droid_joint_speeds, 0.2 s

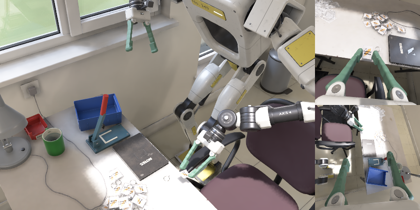R joints 116 29 -55 129 -82 -7 -91, 498 -13 374, 30 61 -73, 92 1 38, 124. L joints 58 70 -67 122 2 -51 -99, 572 393 60, 76 1 -65, 1 -100 0, 33. Torso joints 396. Camera 1146 889 1044, -48 -58 -66, -79 61 3

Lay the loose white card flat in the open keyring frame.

[0.00, 0.00, 0.00, 0.00, 0.00, 0.00, 0.01, 0.00, 0.25, -0.23, 0.15, 0.02, -0.86, -0.28, 0.57, 0.73, 0.000]
